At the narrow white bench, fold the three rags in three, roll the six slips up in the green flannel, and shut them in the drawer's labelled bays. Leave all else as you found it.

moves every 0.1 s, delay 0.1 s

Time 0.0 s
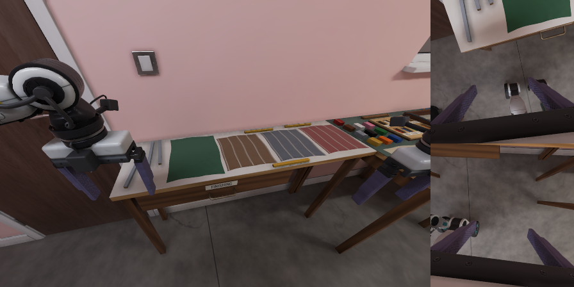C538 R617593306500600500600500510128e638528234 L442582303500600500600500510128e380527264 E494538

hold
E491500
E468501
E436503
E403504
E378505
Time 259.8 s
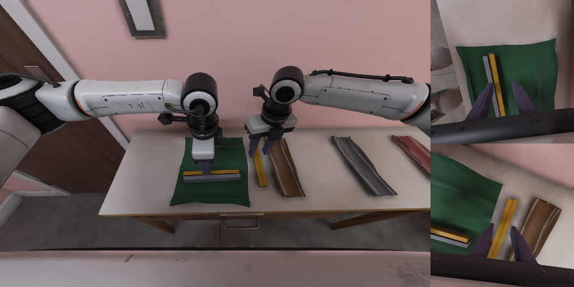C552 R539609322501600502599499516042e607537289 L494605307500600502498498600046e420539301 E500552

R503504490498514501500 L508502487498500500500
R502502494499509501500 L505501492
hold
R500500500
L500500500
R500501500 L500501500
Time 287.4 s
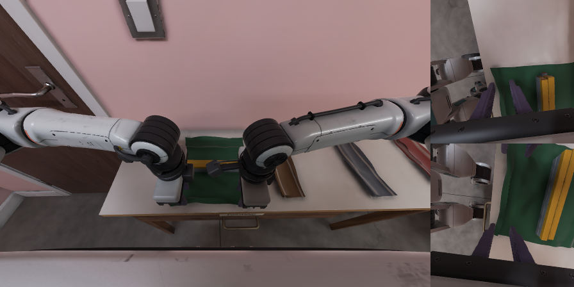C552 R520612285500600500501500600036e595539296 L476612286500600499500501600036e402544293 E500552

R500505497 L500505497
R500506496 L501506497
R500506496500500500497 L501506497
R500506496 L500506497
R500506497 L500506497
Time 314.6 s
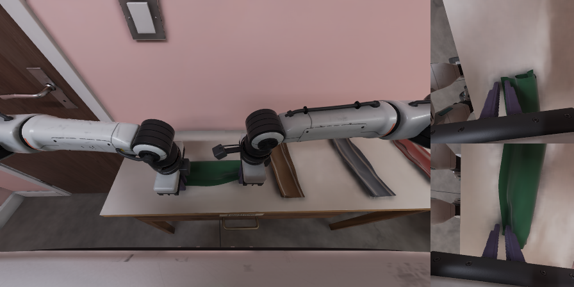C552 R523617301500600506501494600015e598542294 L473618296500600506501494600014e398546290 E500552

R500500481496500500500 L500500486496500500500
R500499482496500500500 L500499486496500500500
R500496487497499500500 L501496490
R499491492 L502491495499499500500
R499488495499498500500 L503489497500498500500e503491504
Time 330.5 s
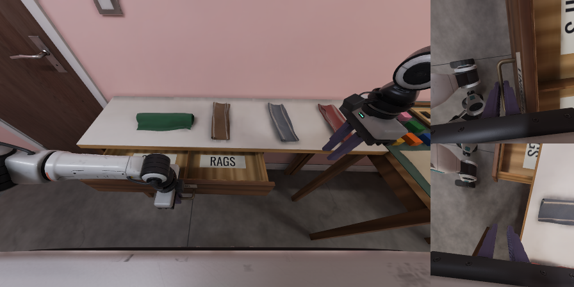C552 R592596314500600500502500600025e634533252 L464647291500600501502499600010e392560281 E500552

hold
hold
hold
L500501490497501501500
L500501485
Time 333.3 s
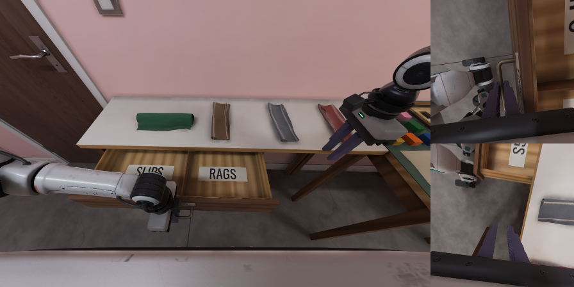C552 R592596314500600500502500600025e634533252 L464647277500600496502504600010e390562279 E500552

L500501499504501500500
L500501500
L500501499501501500500
hold
hold
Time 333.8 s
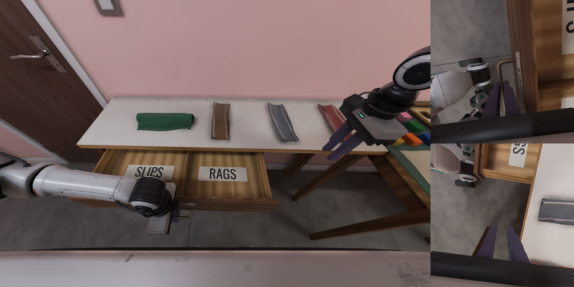C552 R592596314500600500502500600025e634533252 L464647277500600500502500600010e390562279 E500552

L500501499500501500510
hold
hold
hold
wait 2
L501485500
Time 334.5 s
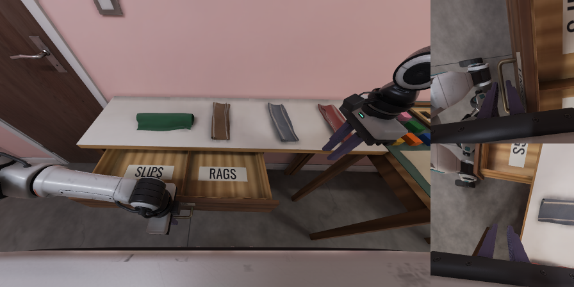C552 R592596314500600500502500600025e634533252 L464647277500600500503500600020e390563279 E500552

L501470500
L500461499
L499457500
L500456500e499477508
L499457501e500474508
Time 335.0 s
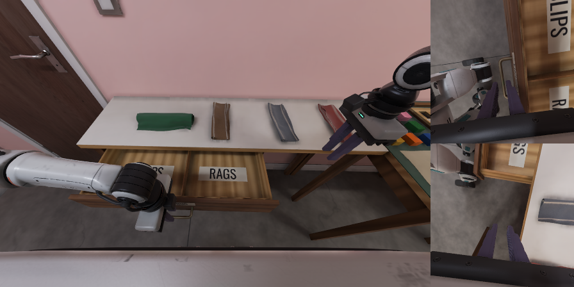C552 R592596314500600500502500600025e634533252 L464626277501600500503500600020e389553281 E500552

L495463509
L490471517
L488474520
L488474520
L488474520
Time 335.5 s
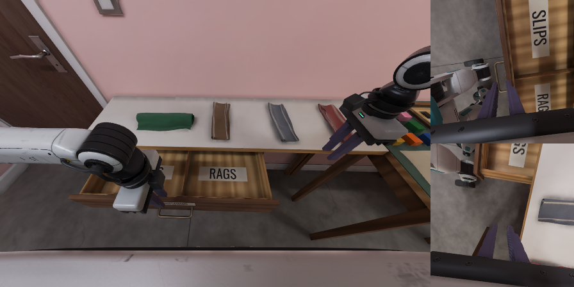C552 R592596314500600500502500600025e634533252 L459609285500600500503500600020e384542279 E500552

L488476522
L487481530
L485487539
L485491542
L485491543
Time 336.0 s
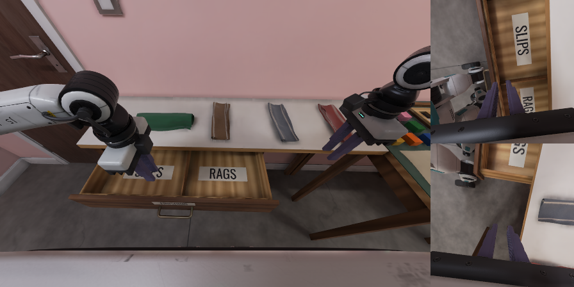C552 R592596314500600500502500600025e634533252 L451599303501600499503501600020e381537276 E500552

L485490543
L484490543
L484491543e507493508
L486491539
L492494524
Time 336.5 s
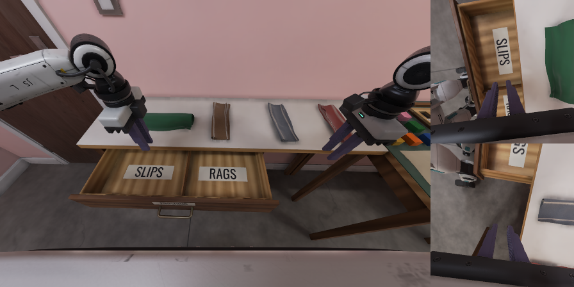C552 R592596314500600500502500600025e634533252 L444594324501600499503501600020e383535279 E500552

L497499508
hold
hold
hold
hold
L500501518500500500540
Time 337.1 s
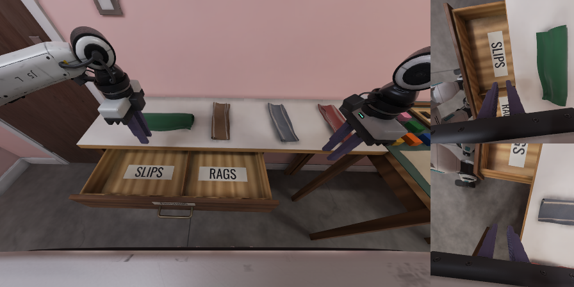C552 R592596314500600500502500600025e634533252 L442594328500600500503500600020e385534280 E500552

L500503536500499500540
L500505542500499500540
L499504541500500500540
L499503541501500500525
L500504542
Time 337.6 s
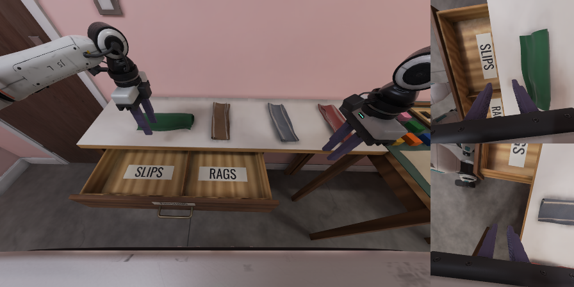C552 R592596314500600500502500600025e634533252 L442595347500600499502501600064e396535290 E500552

L500507540
L500509538
L501510538
L501511536
L501514527
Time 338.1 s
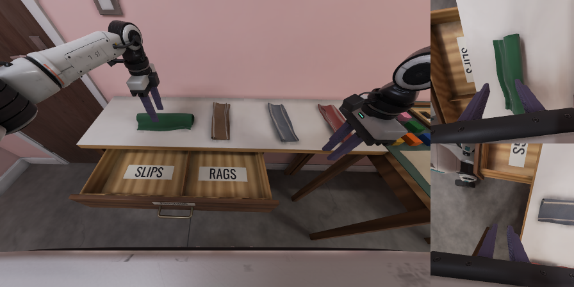C552 R592596314500600500502500600025e634533252 L442600368501600499502501600064e416536300 E500552

L500516517501500501500
L500511508
L500504503
hold
hold
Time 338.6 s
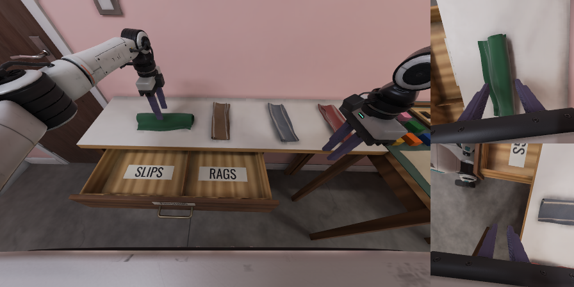C552 R592596314500600500502500600025e634533252 L442605374500600500502500600064e423537302 E500552

L501504501
L501507502
L501509502
L501509502
L500511501
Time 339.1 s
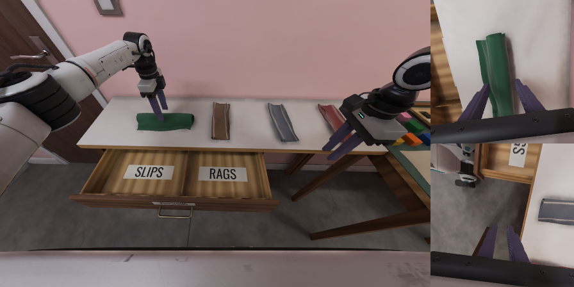C552 R592596314500600500502500600025e634533252 L442607375500600500502500600064e424538302 E500552

L500512500
L500513500
L500514500
L500514500
L500512500
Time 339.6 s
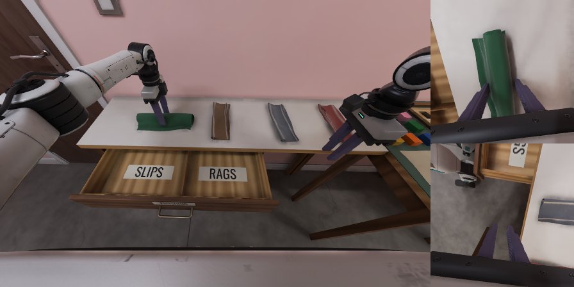C552 R592596314500600500502500600025e634533252 L442614375500600500502500600064e426542302 E500552

L500507500
hold
hold
L500500500500500500492
hold
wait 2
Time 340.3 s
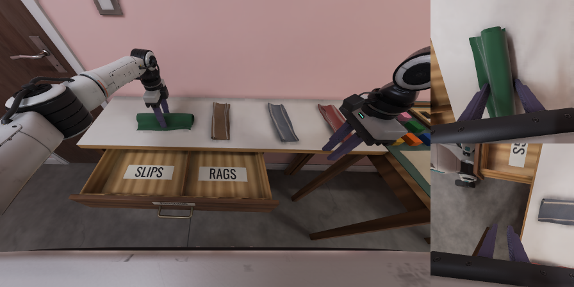C552 R592596314500600500502500600025e634533252 L442618375500600500502500600056e426543302 E500552

L500500500500500500492
hold
L500500500500500500492
hold
L500500500500500500492
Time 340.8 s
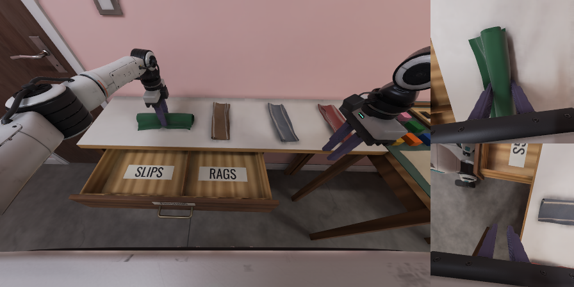C552 R592596314500600500502500600025e634533252 L442618375500600500502500600040e426543302 E500552

hold
L500500500500500500492
hold
hold
hold
